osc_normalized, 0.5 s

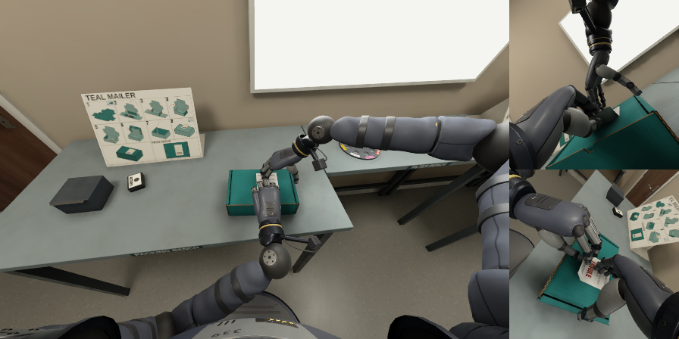R 496 -92 943, 0 -10 -100, 7 99 -10, 87, tips 15 -5 124, 21 98 125, 4 97 124, -13 98 121, -27 97 106. L 453 -47 951, 81 6 -59, -59 -5 -81, 1, tips 16 -38 124, 21 -53 125, 4 -54 125, -12 -52 121, -28 -52 109. Base. Head 0 48. Camera 127 -1 1409, 67 0 -74, 0 -100 0

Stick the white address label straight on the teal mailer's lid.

[0.000, 0.000, 0.000, 0.000, 0.000, 0.000, -0.87, 0.000, 0.000, 0.000, 0.000, 0.000, 0.000, 0.000, 0.020, 0.003, 0.000, 0.000, 0.000, 0.000, 0.000, 0.000, -0.054, 0.000, 0.022, 0.000, 0.000, 0.000, 0.69, -0.007, 0.051, 0.004, 0.000, -0.036, -0.001, 0.000, -0.036, 0.000, 0.000, -0.048, 0.003, 0.000, -0.053, 0.000, 0.000, 0.000, 0.000, 0.000, 0.000]
